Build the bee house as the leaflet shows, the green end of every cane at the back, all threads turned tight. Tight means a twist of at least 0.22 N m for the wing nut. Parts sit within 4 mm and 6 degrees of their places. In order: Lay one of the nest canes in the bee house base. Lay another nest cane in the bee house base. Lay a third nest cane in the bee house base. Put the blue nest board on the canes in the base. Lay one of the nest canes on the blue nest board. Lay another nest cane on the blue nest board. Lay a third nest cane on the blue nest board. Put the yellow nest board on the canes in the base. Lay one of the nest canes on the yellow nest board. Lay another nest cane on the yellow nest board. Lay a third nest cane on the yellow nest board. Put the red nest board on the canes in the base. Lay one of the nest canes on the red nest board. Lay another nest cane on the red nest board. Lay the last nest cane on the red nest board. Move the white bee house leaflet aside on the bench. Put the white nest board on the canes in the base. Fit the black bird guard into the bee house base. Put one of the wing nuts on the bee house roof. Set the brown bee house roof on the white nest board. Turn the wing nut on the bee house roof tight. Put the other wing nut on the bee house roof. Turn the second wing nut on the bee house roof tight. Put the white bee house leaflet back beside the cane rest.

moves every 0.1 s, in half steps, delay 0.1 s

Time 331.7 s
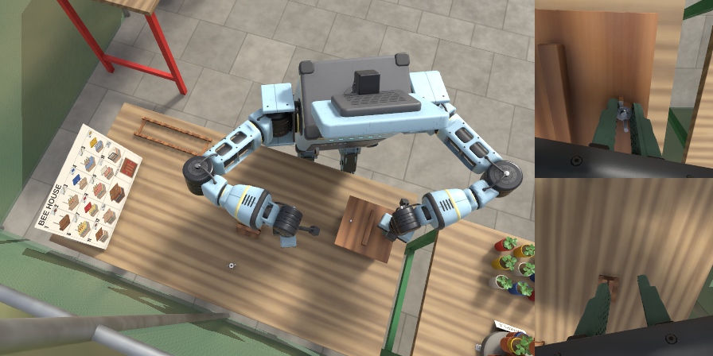C570 R510818314500600500507500400034e443772352 L603849321500600500578500437016e673778348

L498502499500534500500
Le496494500
hold
hold
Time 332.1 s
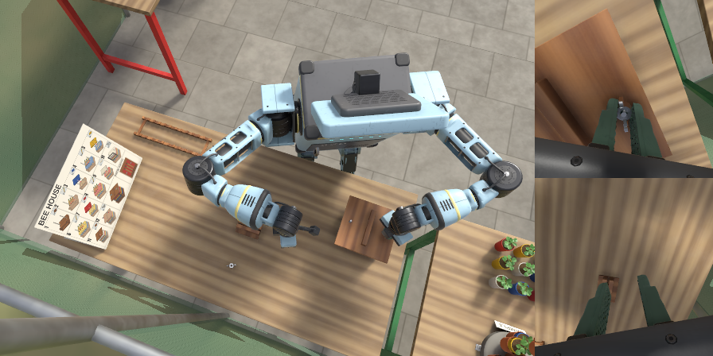C570 R510818314500600500507500400034e443771352 L603849321500600500550500414016e673779348

L498502499500500500528
hold
hold
hold
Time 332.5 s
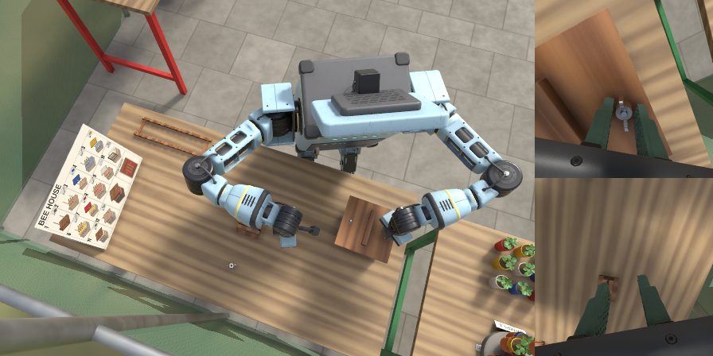C570 R510818314500600500507500400034e443771353 L603849320500600500550500414032e673778348

L502502501500498500500
L502502501500466500500
L500500500500422500500
L500500500502396501500
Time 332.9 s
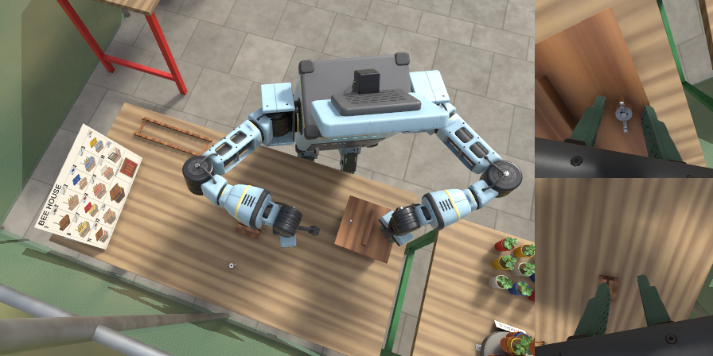C570 R510818314500600500507500400034e443771353 L603849321500600500566500425044e673779348

L500500500501390503500e500494500
L500500500500388500500
L500500500500388500500
L500498500502388501500
